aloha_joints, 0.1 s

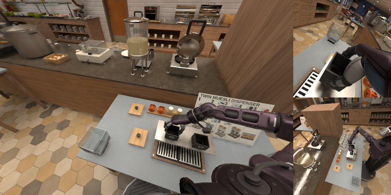R joints 50 88 -78 122 -58 37 129, 320 -214 219, -14 26 -96, 50 85 16, 60, tips 12 4 105, 20 77 106, 5 76 105, -8 36 47, -18 35 43. Torso joints 731. Base. Head -14 46. Camera 128 -23 713, 68 -17 -72, -25 -97 0
[0.865, 1.536, -1.360, 2.137, -1.012, 0.639, 2.259, 0.75, 0.012, 0.004, 0.105, 0.020, 0.077, 0.106, 0.005, 0.076, 0.105, -0.008, 0.036, 0.047, -0.018, 0.035, 0.043, 0.731, 0.000, 0.000, 0.000, -0.251, 0.799]

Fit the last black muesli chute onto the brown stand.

[0.865, 1.536, -1.360, 2.137, -1.012, 0.639, 2.259, 0.57, 0.017, 0.052, 0.091, 0.018, 0.052, 0.104, 0.004, 0.051, 0.101, -0.009, 0.035, 0.047, -0.018, 0.035, 0.043, 0.731, 0.000, 0.000, 0.000, -0.248, 0.798]
